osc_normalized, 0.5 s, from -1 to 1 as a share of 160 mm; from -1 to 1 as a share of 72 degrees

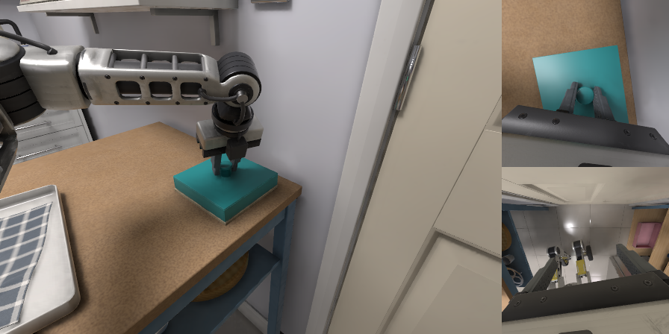R 353 -236 182, 0 0 -100, -2 -100 0, 110. L 488 298 57, 23 32 -92, 81 -59 0, 29. Base. Head 28 31. Camera 118 41 328, 76 40 -52, 47 -88 0

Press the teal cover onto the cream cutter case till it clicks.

[0.000, 0.000, 0.000, 0.000, 0.000, 0.000, -1.00, -0.003, -0.003, -0.047, -0.006, 0.002, 0.007, 0.72, 0.000, 0.000, 0.000, 0.000, 0.000]
